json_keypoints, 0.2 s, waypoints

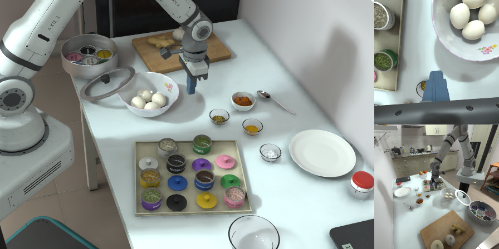R 517 -240 126, 0 0 -100, 55 84 0, 0. Base. Camera -518 -874 1086, 63 39 -67, 57 -82 7
{"arm": {"points": [517.0, -240.5, 246.1, 511.7, -248.5, 126.1, 522.7, -231.8, 126.2]}, "base": [0.0, 0.0, 0.000]}

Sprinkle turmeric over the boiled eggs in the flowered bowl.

{"arm": {"points": [497.6, -195.4, 246.9, 491.2, -202.5, 126.9, 504.6, -187.7, 127.0]}, "base": [-0.2, 0.0, 0.000]}
